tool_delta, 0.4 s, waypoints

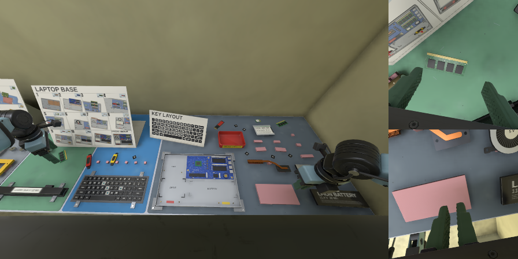R 381 491 144, 0 100 0, 100 0 -2, 12. L -643 534 299, -7 100 -7, 64 -1 -77, 86. Base. Head 0 50. Camera 584, 0 77 64, 100 0 0

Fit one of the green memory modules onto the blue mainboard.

R500500500 L500486504500494499500 E500500
